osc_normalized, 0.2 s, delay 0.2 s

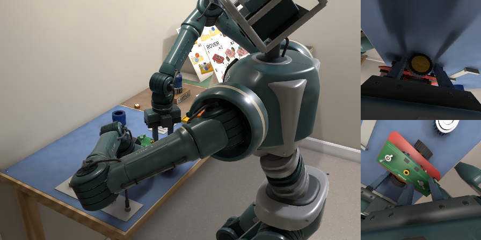R 352 36 104, 1 -1 -100, -60 -80 0, 38. L 400 103 33, 0 -54 -84, 100 0 -1, 70. Base. Camera -257 911 745, 47 -75 -47, -85 -52 0

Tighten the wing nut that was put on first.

[0.098, -0.002, 0.041, 0.003, -0.003, 0.517, 0.32, 0.000, 0.000, 0.000, 0.000, 0.000, 0.000, -0.27, 0.000, 0.000, 0.000]
